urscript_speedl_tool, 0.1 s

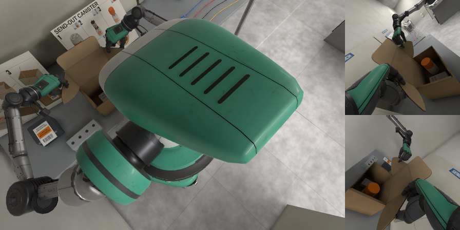R -274 740 600, -32 95 -3, -80 -29 -52, 27, tips 14 18 124, 15 76 125, 6 43 74, -10 40 67, -21 39 60. L -482 745 385, 3 95 32, -50 29 -82, 1, tips 11 -34 121, 17 -56 121, 7 -44 70, -10 -40 62, -21 -40 56. Base. Camera 1846, 2 94 33, 100 -2 0

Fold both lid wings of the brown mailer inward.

speedl(in_tool([0.054, 0.020, 0.001, 0.06, 0.00, 0.83]), a=5) # right
rq_move(209) # right
set_thumb([0.003, 0.047, -0.005]) # right
set_index([0.003, -0.050, -0.008]) # right
set_middle([0.000, 0.000, -0.023]) # right
set_ring([0.001, 0.006, -0.019]) # right
set_little([0.002, 0.000, -0.016]) # right
speedl(in_tool([0.052, -0.021, -0.002, -0.11, 0.00, -0.80]), a=5) # left
rq_move(236) # left
set_thumb([-0.004, 0.042, 0.010]) # left
set_index([-0.006, -0.040, 0.011]) # left
set_middle([0.000, -0.001, -0.018]) # left
set_ring([0.000, 0.000, -0.014]) # left
set_little([-0.002, 0.000, -0.014]) # left
set_base([0.000, 0.000, 0.00])
